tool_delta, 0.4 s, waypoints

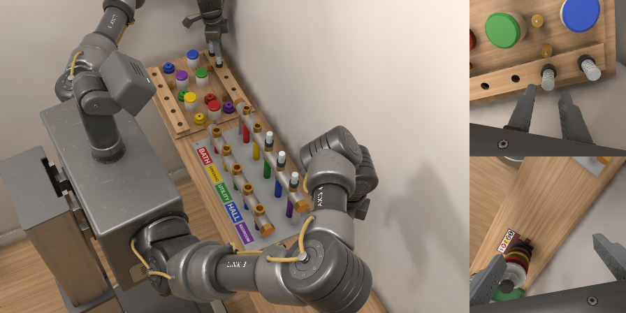R 207 1035 565, 0 100 0, 34 0 94, 110. L -68 1316 1407, 11 99 -1, 8 0 100, 30. Base. Camera 1422, -1 81 59, 100 1 0

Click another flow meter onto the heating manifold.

R500500500 L505499550499499499500 B500500500
